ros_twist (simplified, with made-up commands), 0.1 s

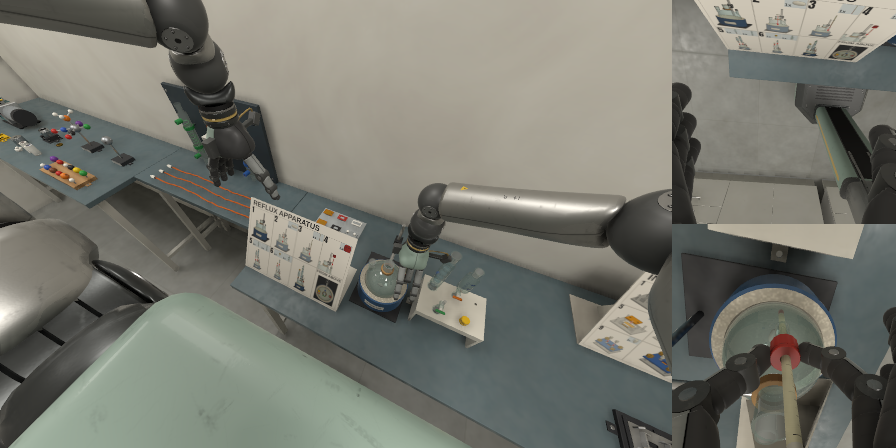R 515 -16 188, -5 -1 -100, -97 -24 5, 16, tips 0 -17 144, 23 78 145, 0 17 146, -23 83 143. L 399 394 488, 0 0 -100, 0 -100 0, 126, tips 0 76 145, 23 -74 147, 0 -74 147, -23 -74 147. Base. Camera 125 35 829, 57 27 -77, 43 -90 0

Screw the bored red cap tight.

right_twist: {linear: {x: 0.000, y: 0.000, z: 0.000}, angular: {x: 0.00, y: 0.00, z: 0.00}}
right_gripper: {position: 0.015}
right_thumb: {thumb_x: 0.000, thumb_y: -0.025, thumb_z: 0.005}
right_index: {index_x: 0.000, index_y: 0.000, index_z: 0.000}
right_middle: {middle_x: 0.000, middle_y: 0.042, middle_z: 0.012}
right_ring: {ring_x: 0.000, ring_y: 0.000, ring_z: 0.000}
left_twist: {linear: {x: 0.000, y: 0.000, z: 0.000}, angular: {x: 0.00, y: 0.00, z: 0.00}}
left_gripper: {position: 0.126}
left_thumb: {thumb_x: 0.000, thumb_y: 0.000, thumb_z: 0.000}
left_index: {index_x: 0.000, index_y: 0.000, index_z: 0.000}
left_middle: {middle_x: 0.000, middle_y: 0.000, middle_z: 0.000}
left_ring: {ring_x: 0.000, ring_y: 0.000, ring_z: 0.000}
cmd_vel: {linear: {x: 0.000, y: 0.000}, angular: {z: 0.00}}
